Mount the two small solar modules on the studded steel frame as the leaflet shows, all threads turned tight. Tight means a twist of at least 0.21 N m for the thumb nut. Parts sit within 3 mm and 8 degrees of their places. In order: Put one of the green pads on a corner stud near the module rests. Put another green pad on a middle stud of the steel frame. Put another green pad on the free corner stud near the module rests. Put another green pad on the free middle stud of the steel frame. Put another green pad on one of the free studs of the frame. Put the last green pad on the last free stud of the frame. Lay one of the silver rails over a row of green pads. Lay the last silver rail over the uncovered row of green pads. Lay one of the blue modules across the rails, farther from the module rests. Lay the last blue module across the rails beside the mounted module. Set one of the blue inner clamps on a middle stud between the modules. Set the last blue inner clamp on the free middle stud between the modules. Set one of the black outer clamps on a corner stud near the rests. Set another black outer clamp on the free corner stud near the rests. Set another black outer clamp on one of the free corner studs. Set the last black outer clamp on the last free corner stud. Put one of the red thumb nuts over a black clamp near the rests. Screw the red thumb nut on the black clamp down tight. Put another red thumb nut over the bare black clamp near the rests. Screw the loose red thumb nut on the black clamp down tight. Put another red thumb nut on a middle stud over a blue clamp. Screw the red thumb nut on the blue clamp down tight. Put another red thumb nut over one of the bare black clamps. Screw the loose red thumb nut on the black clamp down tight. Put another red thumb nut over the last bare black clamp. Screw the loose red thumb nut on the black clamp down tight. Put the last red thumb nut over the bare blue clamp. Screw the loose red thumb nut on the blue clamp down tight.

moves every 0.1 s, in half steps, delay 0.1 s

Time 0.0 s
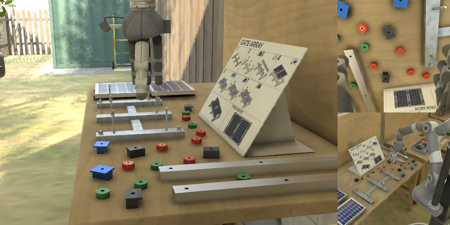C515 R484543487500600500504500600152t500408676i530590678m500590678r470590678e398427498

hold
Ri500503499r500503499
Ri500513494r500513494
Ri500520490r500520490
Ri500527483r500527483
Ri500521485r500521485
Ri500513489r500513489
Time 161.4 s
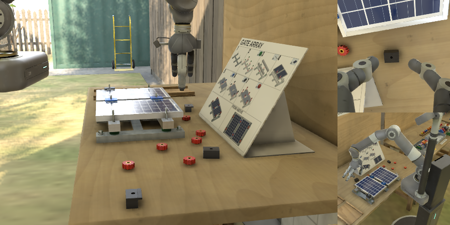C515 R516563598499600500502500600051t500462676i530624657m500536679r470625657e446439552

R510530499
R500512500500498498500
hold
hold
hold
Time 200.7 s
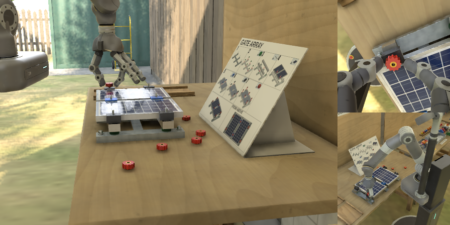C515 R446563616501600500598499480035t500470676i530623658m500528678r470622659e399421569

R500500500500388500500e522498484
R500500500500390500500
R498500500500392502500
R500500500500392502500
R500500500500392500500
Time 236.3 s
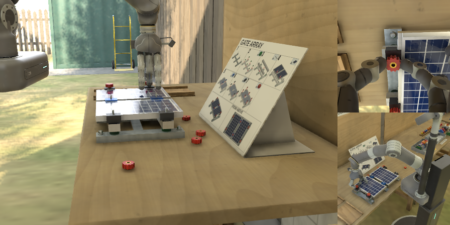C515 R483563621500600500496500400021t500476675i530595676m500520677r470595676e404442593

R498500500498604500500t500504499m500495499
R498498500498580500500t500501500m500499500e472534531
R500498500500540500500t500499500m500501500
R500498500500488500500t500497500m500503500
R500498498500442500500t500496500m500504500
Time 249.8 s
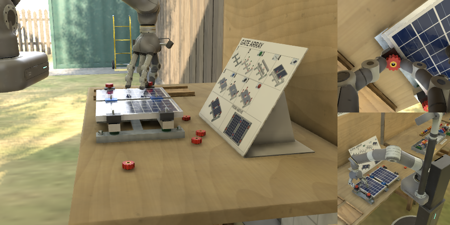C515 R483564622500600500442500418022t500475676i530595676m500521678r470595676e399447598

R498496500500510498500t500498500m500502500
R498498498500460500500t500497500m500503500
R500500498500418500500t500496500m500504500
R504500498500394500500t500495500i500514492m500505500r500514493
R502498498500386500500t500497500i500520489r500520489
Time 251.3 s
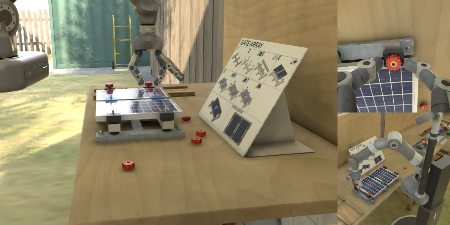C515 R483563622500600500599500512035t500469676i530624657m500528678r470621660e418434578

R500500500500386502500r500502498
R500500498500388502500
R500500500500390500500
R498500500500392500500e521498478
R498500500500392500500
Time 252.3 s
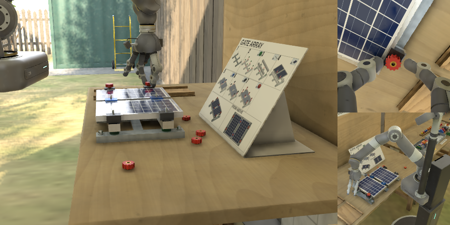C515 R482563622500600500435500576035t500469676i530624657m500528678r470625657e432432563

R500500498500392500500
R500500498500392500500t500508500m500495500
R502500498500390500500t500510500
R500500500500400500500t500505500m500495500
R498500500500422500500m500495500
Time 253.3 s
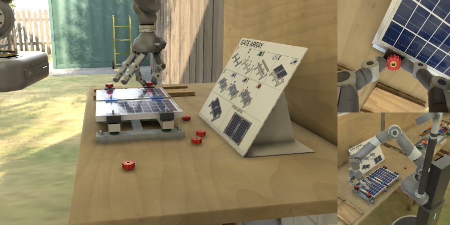C515 R483563622501600500418500442023t500475676i530623659m500522678r470623659e441435554

R498500500500512502500t500509497i500492506r500492506
R498502500500536502500i500492506r500492506
R498502500500562500500i500492505r500492505
R498500500500590500500i500492505r500492505e475490523
R498500500500606500500i500492505r500492505
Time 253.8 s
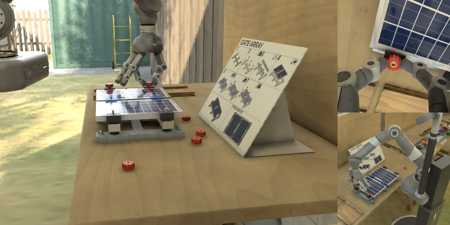C515 R483563622500600500406500466022t500476676i530610668m500521678r470610668e440435555

R498502502500610500500i500492505r500492505
R498500502500610500500i500492504r500492504
R498500502500610500500
R500500502500610500500
R500500502500610500500i500496501r500496501
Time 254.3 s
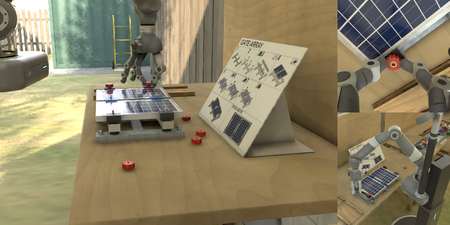C515 R483563622500600500423500564021t500476676i530598675m500521677r470598675e433433562

R500500502500608500500e470498531
R500500500500608500500
R500500500500610500500
R502500500500610500500
R502500500500610500500
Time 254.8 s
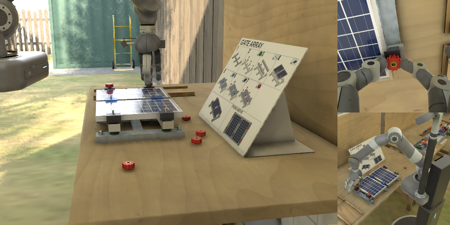C515 R483563622500600500518500598021t500476676i530594676m500521677r470594676e426432569

R500500500500608500500
R500500500500610500500
R502500500500610500500e470508533
R502500498500610500500
R500500498500608500500
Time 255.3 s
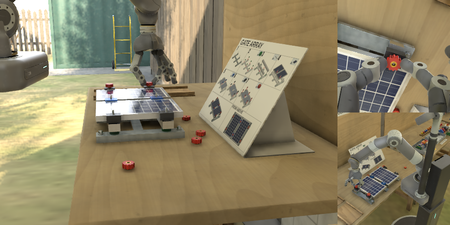C515 R483563622499600500595500531021t500476676i530594676m500521677r470594676e419434577

R500500498498608500500
R500500498498610500500
R500500498500610498500
R500500498500608498500
R498500498500608500500e466522536
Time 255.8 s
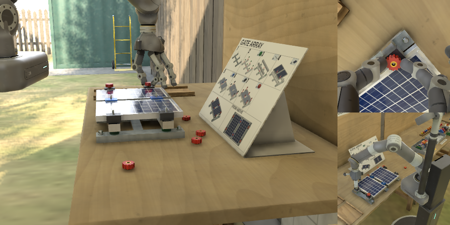C515 R483563622500600500574500432021t500476676i530594676m500521677r470594676e411437585

R498500498500610500500
R498500498500610500500
R498500498500610500500
R498500498498598500500t500505499m500495499
R498498498498578500500t500501500m500499500
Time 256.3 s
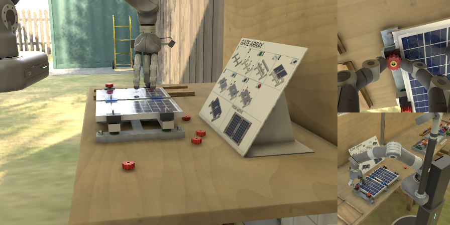C515 R483563622500600500477500403021t500476676i530594676m500521677r470594676e402443595

R500498498500540500500t500499500m500501500
R500498498500488500500t500498500m500503500
R500500498500442500500t500497500m500504500
R500500498500408500500t500495499i500507497m500505500r500507497
R500500500500390500500t500495499i500515492m500504500r500515492
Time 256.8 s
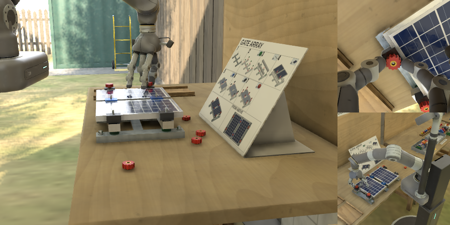C515 R483563621500600500462500407027t500474676i530594676m500524678r470594676e401444596

R500498500500386500500i500521488r500522488
R502498500500386500500i500519488r500519488e530478467
R502498500500386500500i500515490m500501500r500514490
R500500500500386502500i500509493
R500500500500386502500i500505496
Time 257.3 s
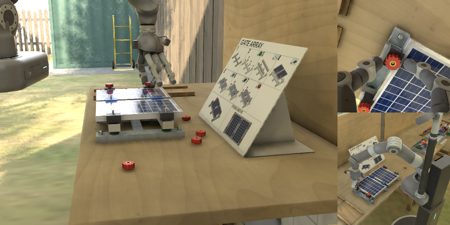C515 R483563622500600500565500424036t500469675i530619662m500528678r470618663e410437586

R500500500500386500500t500501500r500504496
R500500500500386500500i500501499
R500498500500386500500r500503497
R500498500500386502500r500503497e525492475
R498500500500386502500i500503497
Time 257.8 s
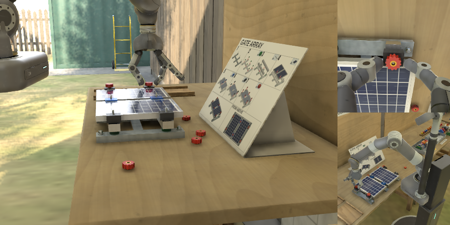C515 R483563622501600500597500525036t500469675i530623659m500528678r470621660e419433577

R498500502500386500500
R500500500500388500500t500506500i500503497m500493500
R500500498500390500500t500501500m500498500
R500502500500400502500m500499500
R500500500500420502500t500504500i500503497m500495500
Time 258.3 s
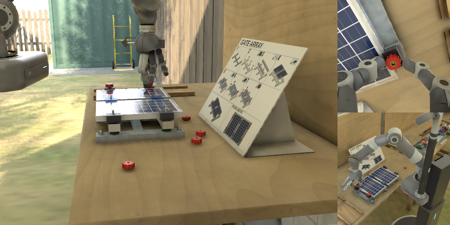C515 R483563622501600500522500597029t500472675i530622660m500525678r470621661e426432569

R500500500500446500500t500504500m500495500
R498500500500476500500m500495500
Rt500504500m500496500
R500500500500500500500t500502500i500503497m500496499
Rt500504499i500500499m500492497r500501499
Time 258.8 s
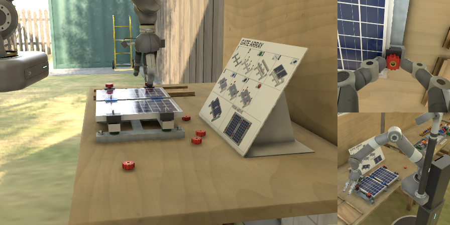C515 R483563622500600500479500598023t500475676i530621660m500521678r470621661e429432566

R500500498500510500500t500510496i500498502m500484493r500498502
R500502498500534500500t500518493i500497502m500472487r500496503e488500513
R500502498500560500500t500525489i500496503m500463481r500495504
R500502498500588500500i500495504r500494505
R500502498500606500500i500497502m500463481r500492506
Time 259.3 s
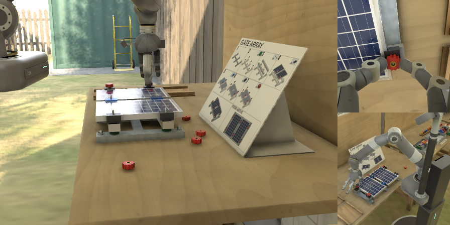C515 R483563622500600500513500599019t500477675i530612668m500519677r470616665e427432569

R500500500500612500500i500498501r500494504
R500500498500612500500i500498501
R500500498500612500500i500496502e468506531
R500500498500612500500i500494503
R500500498500612498500i500494503r500503498
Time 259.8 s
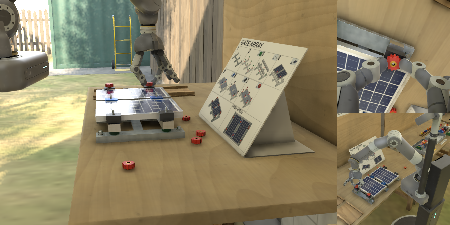C515 R483563622499600500594501535019t500477675i530606671m500519677r470604673e420433576

R498502498500612498500i500494503
R498502498500612500500t500524490i500494503
R498502498500612500500i500494503
R498504498500612500500
R498504498500612500500i500496501e465522540
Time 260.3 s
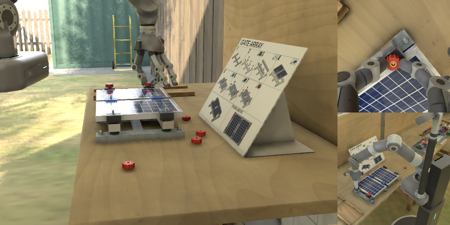C515 R483564622500600500575500434019t500477675i530597675m500519677r470604673e412436584

R498504498500612500500
R498504500498604500500
R498502500498584500500
R500502500500558500500
R500504500500528500500
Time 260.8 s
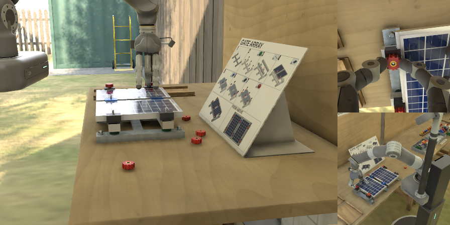C515 R483564622500600500493500400019t500477675i530594676m500520677r470604673e404442593

hold
hold
R500500498t500515495m500476490r500502499
R500498498t500502499m500495499r500501500
Rt500499500m500501500
R500496500t500498500m500502500
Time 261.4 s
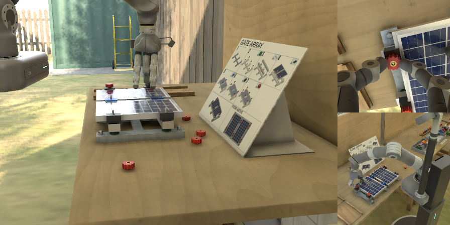C515 R483563621500600500487500401021t500476675i530594676m500520678r470605672e403442594

R500482498t500497500m500503500
R501464492500494500500t500501499m500499499
R504452462500468500500t500495500i500510495m500506500r500507495
R510454431500440500500i500516491r500512492
R514470409500420502500i500522488m500506500r500509494
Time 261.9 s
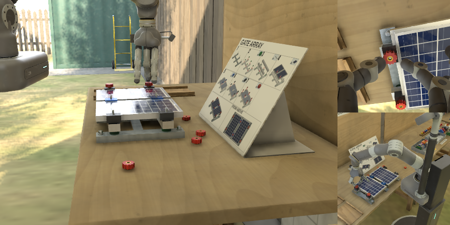C515 R483557618501600500497500400026t500473675i530596675m500523678r470605672e402437590

R515490399500410502500t500497501i500516490m500503500r500514489
R515500399500410500500i500512491r500509493
R515500401500410500500i500508493
R517500403498412500500r500505496
R523502408498414500500r500505496e528484447
